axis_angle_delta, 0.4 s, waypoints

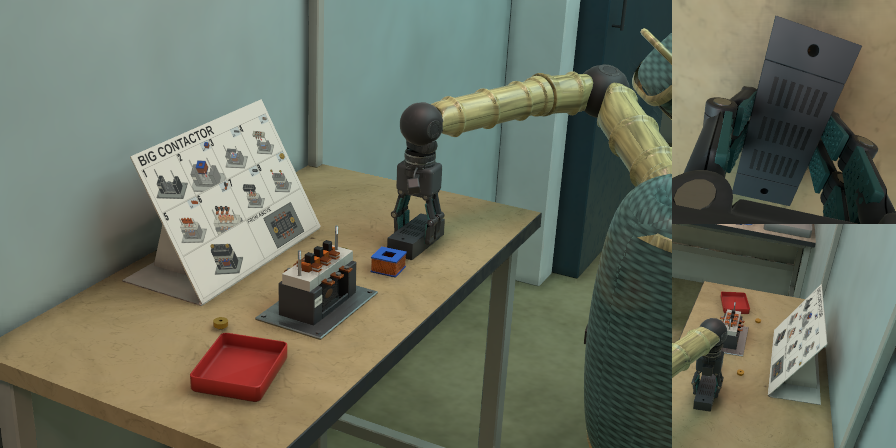R 622 -244 33, 0 0 -100, 100 -8 0, 57. Camera -102 1670 937, 39 -83 -40, -90 -44 1

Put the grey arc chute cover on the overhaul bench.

position: 0.0 0.0 -0.1; rotation: 0.89 0.46 0.01 0.5; gripper: 7.4
